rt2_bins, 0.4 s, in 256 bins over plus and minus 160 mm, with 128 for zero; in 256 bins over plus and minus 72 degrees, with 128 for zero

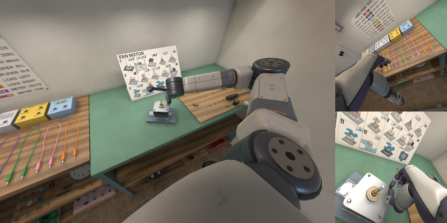R 511 -342 85, 10 0 -100, 80 -60 8, 0, tips 17 35 106, 19 56 108, 6 44 65, -10 42 57, -22 42 52. L 379 400 304, 0 0 -100, -100 0 0, 96, tips 15 12 123, 21 -106 124, 4 -106 125, -13 -107 122, -28 -104 102. Base. Camera 113 -47 530, 55 -40 -73, -59 -81 0

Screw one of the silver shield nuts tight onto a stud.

0 127 128 128 127 127 103 255 128 128 128 128 128 128 128 128 128 128 128 128 128 128 128 128 128 128 128 128 128 0 128 128 128 128 128 128 128 128 128 128 128 128 128 128 128 128 128 128
